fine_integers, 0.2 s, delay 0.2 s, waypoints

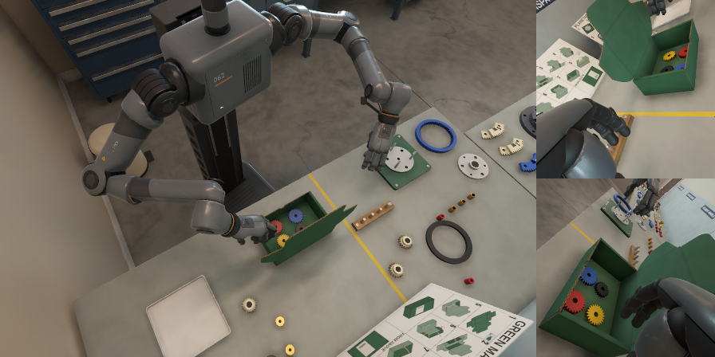R 456 -225 1007, 20 -6 -98, 41 91 3, 63, tips 17 7 124, 27 86 124, 6 86 124, -13 40 67. L 497 263 1013, 1 -1 -100, -56 83 -1, 75, tips 17 -1 124, 28 -93 125, 6 -93 124, -17 -93 121. Base. Camera 677 -388 1892, -34 33 -88, 67 75 2
45620,-22486,100748,6171,28708,-224,6316,1693,678,12370,2718,8646,12440,560,8642,12418,-1308,4008,6710,49719,26262,101263,-9228,29917,-148,7515,1663,-100,12365,2776,-9263,12471,560,-9266,12447,-1671,-9289,12125,0,0,0

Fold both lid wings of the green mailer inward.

45354,-22785,100748,6253,28804,-185,6369,1702,706,12368,2722,8636,12439,560,8603,12418,-1311,4021,6732,49586,26113,101463,-9214,29942,-142,7463,1674,-92,12365,2820,-9276,12467,560,-9287,12447,-1718,-9306,12125,-5967,403,-1509
